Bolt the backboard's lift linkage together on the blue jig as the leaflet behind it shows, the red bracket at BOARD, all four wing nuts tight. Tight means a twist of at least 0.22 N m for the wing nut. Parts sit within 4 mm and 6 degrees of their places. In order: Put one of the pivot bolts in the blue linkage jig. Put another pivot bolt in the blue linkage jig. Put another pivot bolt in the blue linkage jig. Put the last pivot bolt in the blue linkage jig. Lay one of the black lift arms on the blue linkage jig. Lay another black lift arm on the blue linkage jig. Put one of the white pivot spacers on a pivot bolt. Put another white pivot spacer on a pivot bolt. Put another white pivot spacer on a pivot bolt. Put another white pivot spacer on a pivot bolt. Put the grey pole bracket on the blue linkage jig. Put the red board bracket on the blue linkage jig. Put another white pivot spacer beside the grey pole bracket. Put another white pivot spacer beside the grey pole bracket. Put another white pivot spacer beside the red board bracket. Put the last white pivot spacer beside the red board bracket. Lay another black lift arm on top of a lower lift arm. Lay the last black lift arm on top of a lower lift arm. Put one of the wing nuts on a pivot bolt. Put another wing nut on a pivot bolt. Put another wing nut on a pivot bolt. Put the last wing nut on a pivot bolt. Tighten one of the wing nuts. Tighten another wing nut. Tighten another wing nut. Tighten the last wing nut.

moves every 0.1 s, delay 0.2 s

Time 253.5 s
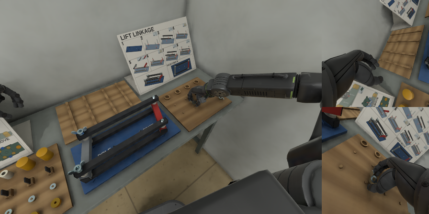C551 R540631365500600500449500586032t512517605i520561605m505561605r492534556l482533550e604555301 L391581312500600500502500400027t512481604i520441606m505440606r492466555l482467550e372537215 E480550

Ri500495500m500496500
Rt500506500i500495500m500496500
Rt500505500i500495500m500496500
Rt500505499i500495500m500496500
Rt500506499i500495500m500496500
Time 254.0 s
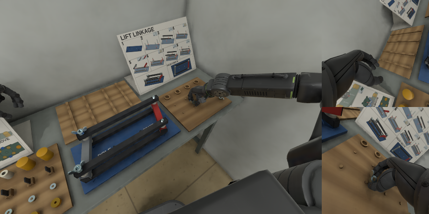C551 R540631365500600500449500586022t512522605i520556605m505557605r492534556l482533550e604555301 L391581312500600500502500400027t512481604i520441606m505440606r492466555l482467550e372537216 E480550

Rt500506500i500494500m500496501
Rt501503499i499498499m500499500
Rt501509497i499496498m500497498r500500499l500500499
Rt502514495i498494497m500495497r500500497l500500498
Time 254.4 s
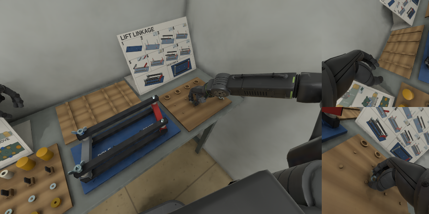C551 R540631365500600500449500586015t512525605i521551606m505554606r492534556l482533550e604555301 L391581312500600500502500400027t512481604i520441606m505440606r492466555l482467550e372537216 E480550

Ri499494498l501500498
Rm499494498l501500498
R500497499r500500498l501500498
R498483499500498500500t501513496i499493498r500500498l500500498
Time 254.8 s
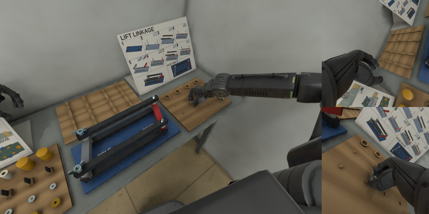C551 R540632365500600500449500586014t512526604i520551605m506553605r492534553l482533548e604555301 L391581312500600500502500400027t512481604i520441606m505440606r492466555l482467550e372537216 E480550

R494466498500496500500r500500498l500500498
R482452495500492500500
R470445491500489500500t502514496m500493497r499500498l500500498
R457446488500487500500r499500498
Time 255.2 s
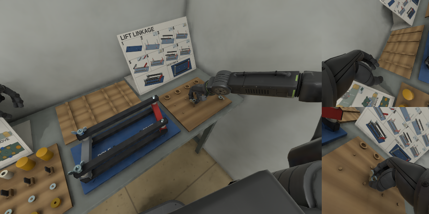C551 R539627364500600500447500585013t512526604i520551605m505553605r492534551l483533546e605554300 L391581312500600500502500400027t512481604i520441606m505440606r492466555l482467550e372537215 E480550

R449451486500487500500r500500498
R443457484500487500500r500501498l500501499e475479523
R440463483500487500500
R436470482500486500500
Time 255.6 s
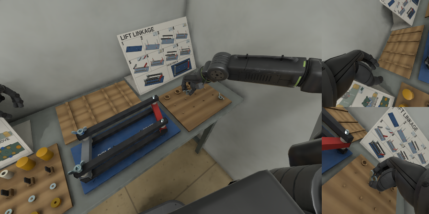C551 R527609361500600500436500577013t512526604i520550605m505553605r492534549l482533544e602549303 L391581312500600500502500400027t512481604i520441606m505440606r492466555l482467550e372537216 E480550

R435477482500487500500t502510497i499495498m500495498r500501499l500501499
R439490482500488500500
R447503484500489501500t502512497i499494498m500494498r500501499
R464514489500492501500t502514496i499493498m500493497e473500516
